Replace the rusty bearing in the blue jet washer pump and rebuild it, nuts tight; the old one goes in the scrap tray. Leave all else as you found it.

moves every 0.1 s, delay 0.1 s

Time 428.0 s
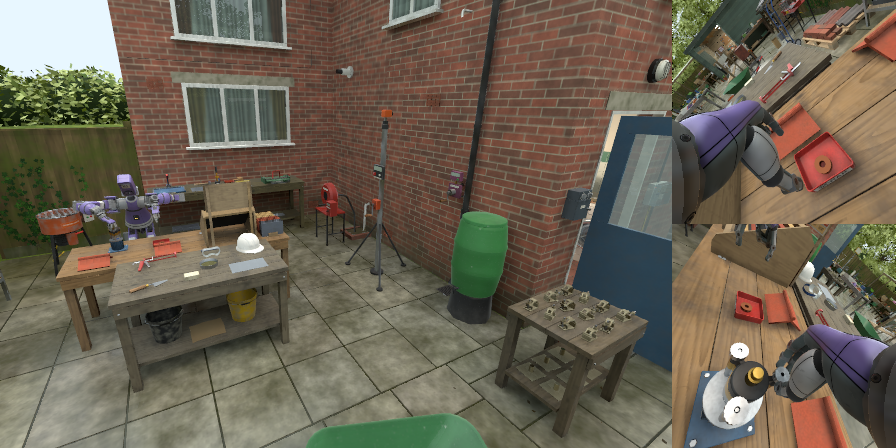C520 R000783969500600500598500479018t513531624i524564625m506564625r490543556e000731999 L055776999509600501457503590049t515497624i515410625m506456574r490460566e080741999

R500500500500542500500e501487504
R500500500500542500500e507500497
R500500500500546500500e516501493
R501500500500550500500
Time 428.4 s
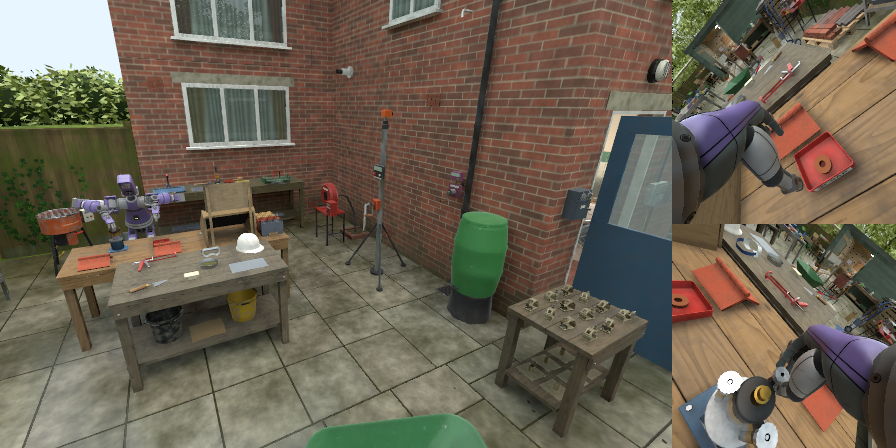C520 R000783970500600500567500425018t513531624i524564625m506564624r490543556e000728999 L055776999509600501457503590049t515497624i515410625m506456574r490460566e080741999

R501500499499551500500
R501500499499552500500t504515496e545484494
R501500499500551500500
R501500499500551500500e550490498
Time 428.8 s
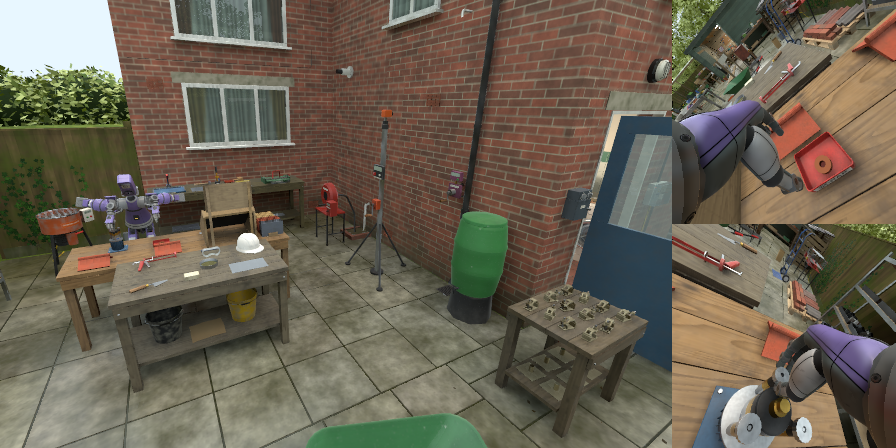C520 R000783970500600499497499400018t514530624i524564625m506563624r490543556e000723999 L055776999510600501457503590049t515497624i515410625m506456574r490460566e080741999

R501500499500551500500e550492501
R501500499500551500500e547495503
R500500499500552500500t504517495i499493498m500496499
R500500499501552501500t503512497i499495499m500497499e543501506
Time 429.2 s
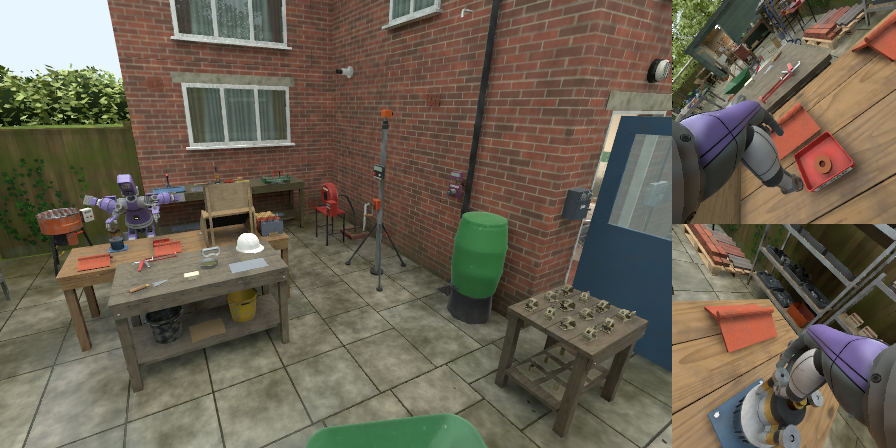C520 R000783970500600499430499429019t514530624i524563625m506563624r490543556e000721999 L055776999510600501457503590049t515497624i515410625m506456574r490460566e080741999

R500501499501551500500t501503500i500499500m500499500e540498509
R500500499500541500500t500499500i500501500m500501500e530499508
R500500499500504500500t500499500i500501500m500501500
R500501499501464500500t501499500i500502500m500502500
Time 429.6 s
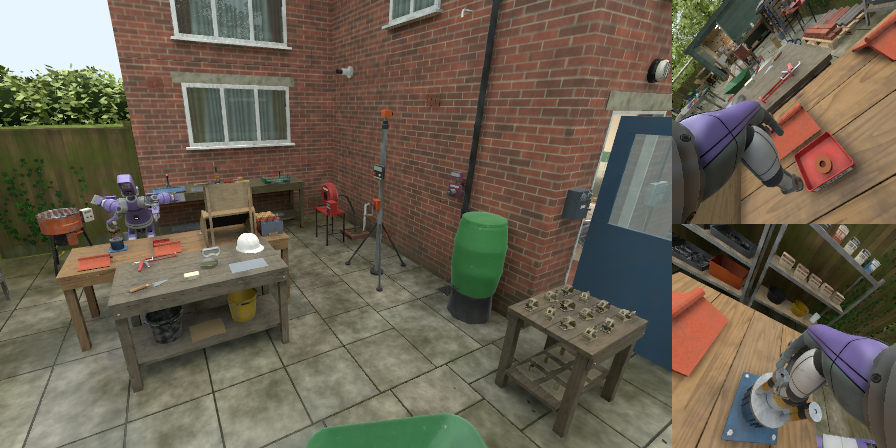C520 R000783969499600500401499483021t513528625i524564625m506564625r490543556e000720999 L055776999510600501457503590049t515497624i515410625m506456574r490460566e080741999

R500500500501447499500t501498500i500503500m500502500
R500500500500443499500i500502500
R500500500500444499500i500500499e451501495
R500500500500444500500t500498500i499500500m500501500r500499502e446513493
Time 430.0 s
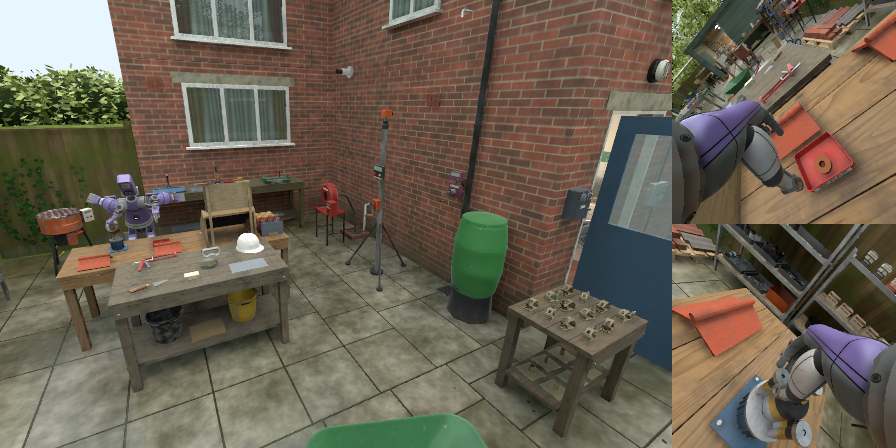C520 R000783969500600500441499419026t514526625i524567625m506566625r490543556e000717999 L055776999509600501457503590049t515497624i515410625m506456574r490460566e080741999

R500500500500444500500t500499500i500501501m500501500r500498504
R499500500500444500500i500502501m500502500r500499505
R499500501501443500500t501500500r500499505e447518504
R499500500501444499500i500501500r500499505
